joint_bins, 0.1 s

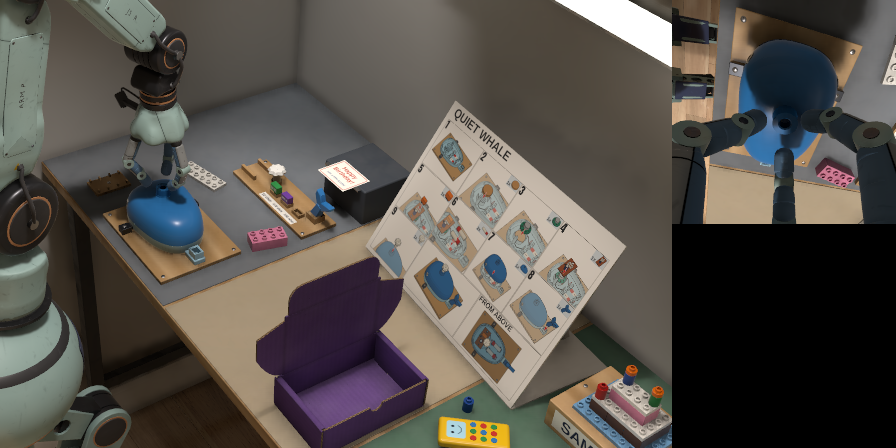R joints -18 -7 136 -5 40 37, 263 90 112, 0 0 -100, 97 -25 0, 34, tips 0 -25 146, 21 12 146, -22 13 146. Torso joints 166. Base. Camera -413 -1255 1204, 49 62 -62, 81 -58 6

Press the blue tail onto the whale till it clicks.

137 131 120 133 131 113 61 128 128 128 128 128 128 128 128 128 128 128 128 128
